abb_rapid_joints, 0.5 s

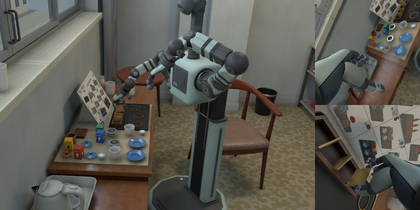R joints 110 120 41 112 33 40 -91, 243 -552 720, -23 -17 -96, 86 -49 -12, 34, tips 12 8 104, 13 71 105, 6 38 52, -9 36 47. L joints 157 53 73 126 67 -42 -51, 333 156 1142, -12 13 -98, -64 75 18, 70, tips 13 2 105, 17 -81 105, 3 -81 105, -11 -81 102. Torso joints 697. Base. Camera 1013 1326 1678, -45 -79 -42, -88 48 4
T_ROB_R: MoveAbsJ [110.3,119.8,41.0,111.8,32.9,40.2,-91.0], vmax, fine, tool0;
T_ROB_R: g_MoveTo 34.1;
T_ROB_R: Set_thumb [12.4,7.8,104.3];
T_ROB_R: Set_index [12.8,70.8,105.3];
T_ROB_R: Set_middle [5.5,38.1,52.3];
T_ROB_R: Set_ring [-8.5,35.6,46.8];
T_ROB_L: MoveAbsJ [157.4,52.6,73.4,126.4,67.2,-41.9,-51.4], vmax, fine, tool0;
T_ROB_L: g_MoveTo 70.4;
T_ROB_L: Set_thumb [12.5,2.2,104.7];
T_ROB_L: Set_index [17.2,-80.9,105.2];
T_ROB_L: Set_middle [3.5,-80.6,105.4];
T_ROB_L: Set_ring [-10.6,-81.1,102.0];
Set_torso [696.8];
Set_base [0.0,0.0,0.0];

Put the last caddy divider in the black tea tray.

T_ROB_R: MoveAbsJ [110.8,119.0,40.6,110.3,33.1,39.5,-90.4], vmax, fine, tool0;
T_ROB_R: g_MoveTo 19.1;
T_ROB_R: Set_thumb [15.4,24.8,102.3];
T_ROB_R: Set_index [14.3,54.2,103.3];
T_ROB_R: Set_middle [5.6,38.2,52.2];
T_ROB_R: Set_ring [-8.5,36.1,46.8];
T_ROB_L: g_MoveTo 70.6;
T_ROB_L: Set_thumb [12.3,2.9,104.5];
T_ROB_L: Set_index [17.1,-80.9,104.9];
T_ROB_L: Set_middle [3.5,-80.5,105.4];
T_ROB_L: Set_ring [-10.4,-81.0,102.1];
Set_base [0.1,0.0,0.0];
